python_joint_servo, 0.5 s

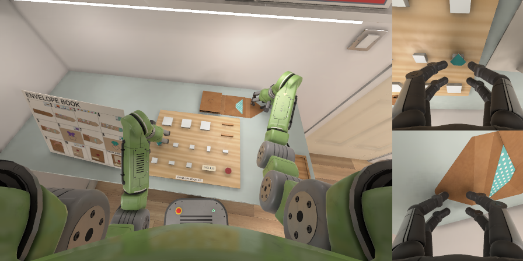R joints 19 23 20 66 156 107 57, 656 -352 27, 38 6 -92, 28 94 18, 32, tips 19 -24 147, 18 24 147, -18 24 147, -18 -24 146. L joints -2 -28 42 109 133 133 36, 431 175 46, 32 -5 -95, 14 99 0, 38, tips 18 27 146, 18 -27 146, -18 -27 146, -18 27 146. Torso joints 682. Base. Head 0 60. Camera 98 0 691, 50 0 -87, 0 -100 0
right.servo_j([0.338, 0.405, 0.347, 1.145, 2.729, 1.869, 0.989])
right.gripper.move(0.032)
right.move_thumb(0.019, -0.024, 0.147)
right.move_index(0.018, 0.024, 0.147)
right.move_middle(-0.018, 0.024, 0.147)
right.move_ring(-0.018, -0.024, 0.146)
left.servo_j([-0.041, -0.494, 0.741, 1.910, 2.324, 2.316, 0.634])
left.gripper.move(0.038)
left.move_thumb(0.018, 0.027, 0.146)
left.move_index(0.018, -0.027, 0.146)
left.move_middle(-0.018, -0.027, 0.146)
left.move_ring(-0.018, 0.027, 0.146)
torso.move(0.682)
base.move(0.000, 0.000, 0.000)
head.move(-0.001, 1.050)

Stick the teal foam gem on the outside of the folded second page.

right.servo_j([0.339, 0.403, 0.342, 1.144, 2.738, 1.860, 0.995])
right.gripper.move(0.033)
right.move_thumb(0.019, -0.026, 0.148)
right.move_index(0.018, 0.024, 0.146)
right.move_middle(-0.018, 0.024, 0.146)
left.servo_j([-0.044, -0.492, 0.724, 1.910, 2.332, 2.297, 0.649])
left.gripper.move(0.028)
left.move_thumb(0.018, 0.023, 0.146)
left.move_index(0.018, -0.022, 0.146)
left.move_middle(-0.018, -0.023, 0.146)
left.move_ring(-0.018, 0.023, 0.146)
head.move(-0.001, 1.048)
